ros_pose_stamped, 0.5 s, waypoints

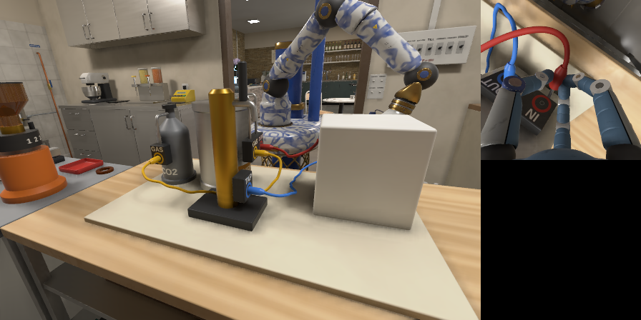R 286 377 868, 15 -36 -92, -1 93 -37, 9, tips 0 -19 147, 7 7 144, -4 8 144. Base. Camera 1049 306 1114, -84 -42 -34, -43 90 -4
pose: {position: {x: 0.2858, y: 0.3771, z: 0.8679}, orientation: {x: -0.020, y: 0.980, z: -0.185, w: 0.073}}
gripper: {position: 0.0094}
thumb: {thumb_x: 0.0000, thumb_y: -0.0192, thumb_z: 0.1474}
index: {index_x: 0.0069, index_y: 0.0071, index_z: 0.1441}
middle: {middle_x: -0.0037, middle_y: 0.0081, middle_z: 0.1438}
base: {forward: 0.0000, left: 0.0000, turn_left: 0.000}

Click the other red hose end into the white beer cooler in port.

pose: {position: {x: 0.2908, y: 0.3777, z: 0.8679}, orientation: {x: -0.011, y: 0.974, z: -0.212, w: 0.080}}
gripper: {position: 0.0123}
thumb: {thumb_x: 0.0000, thumb_y: 0.0078, thumb_z: 0.1324}
index: {index_x: -0.0146, index_y: -0.0083, index_z: 0.1266}
middle: {middle_x: 0.0143, middle_y: -0.0099, middle_z: 0.1268}
base: {forward: 0.0001, left: 0.0001, turn_left: 0.000}
